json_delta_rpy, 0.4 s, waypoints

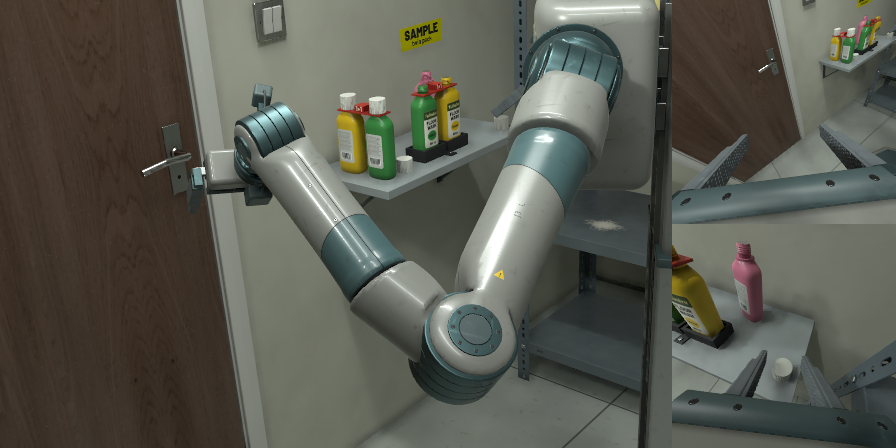R 264 -842 57, 74 -19 -65, -25 -97 0, 62. L 542 310 240, 48 -66 -58, -84 -52 -11, 128. Base. Camera 53 1425 682, 27 -88 -38, -96 -26 -9

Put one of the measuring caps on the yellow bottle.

{"right": {"position": {"x": 0.3, "y": 0.3, "z": -31.0}, "rotation": {"roll": -0.1, "pitch": 0.0, "yaw": 0.0}}, "left": {"position": {"x": 0.0, "y": -0.2, "z": 0.1}, "rotation": {"roll": 0.0, "pitch": -0.1, "yaw": 0.0}}}
